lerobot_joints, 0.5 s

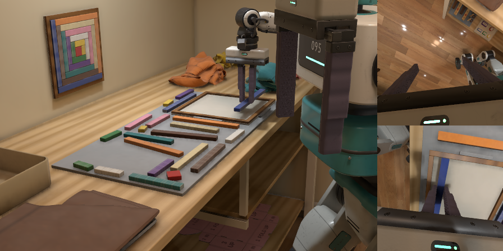R joints 100 130 -88 140 -87 101 -43, 161 -461 63, -1 0 -100, 79 -61 -1, 20. L joints -4 125 21 89 126 -104 11, 370 450 301, 0 0 -100, 0 -100 0, 128. Torso joints 271. Base. Camera 620 998 507, -17 -93 -33, -98 19 -2
{"right_j1.pos": 99.8, "right_j2.pos": 129.9, "right_j3.pos": -88.5, "right_j4.pos": 139.5, "right_j5.pos": -87.1, "right_j6.pos": 101.0, "right_j7.pos": -42.6, "right_grip.pos": 16, "left_j1.pos": -4.5, "left_j2.pos": 125.1, "left_j3.pos": 21.3, "left_j4.pos": 88.8, "left_j5.pos": 125.8, "left_j6.pos": -103.6, "left_j7.pos": 11.4, "left_grip.pos": 100, "t1.pos": 271.2, "forward.pos": 0.0, "left.pos": 0.0, "turn_left.pos": 0.0}

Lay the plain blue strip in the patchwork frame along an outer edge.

{"right_j1.pos": 94.7, "right_j2.pos": 129.1, "right_j3.pos": -92.8, "right_j4.pos": 140.9, "right_j5.pos": -92.2, "right_j6.pos": 94.1, "right_j7.pos": -40.2, "right_grip.pos": 11, "left_j1.pos": -4.4, "left_j2.pos": 124.8, "left_j3.pos": 21.1, "left_j4.pos": 89.1, "left_j5.pos": 125.6, "left_j6.pos": -103.4, "left_j7.pos": 11.5, "left_grip.pos": 100, "t1.pos": 273.1, "forward.pos": 0.0, "left.pos": 0.0, "turn_left.pos": 0.0}
